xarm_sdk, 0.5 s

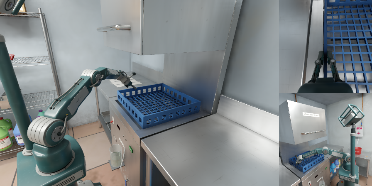R 749 334 89, 72 -13 -69, -17 -99 0, 8. Base. Camera 4 -653 541, 58 72 -38, 78 -63 1
arm.set_servo_cartesian([749.3, 334.5, 88.7, 179.8, -46.6, -9.8])
arm.set_gripper_position(100)
base.move(0.0, 0.0, 0.0)

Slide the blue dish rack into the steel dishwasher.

arm.set_servo_cartesian([751.9, 346.4, 88.6, 179.9, -46.8, -8.5])
arm.set_gripper_position(4)
base.move(-0.1, 0.0, 0.0)
